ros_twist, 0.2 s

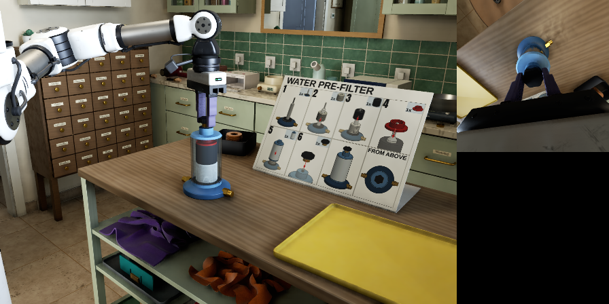R 701 -155 1070, 0 0 -100, 51 86 0, 37. Camera -143 -632 1314, 85 42 -32, 44 -90 1

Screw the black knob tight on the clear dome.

twist: {linear: {x: -0.002, y: -0.003, z: 0.000}, angular: {x: 0.00, y: 0.00, z: -0.64}}
gripper: {position: 0.056}
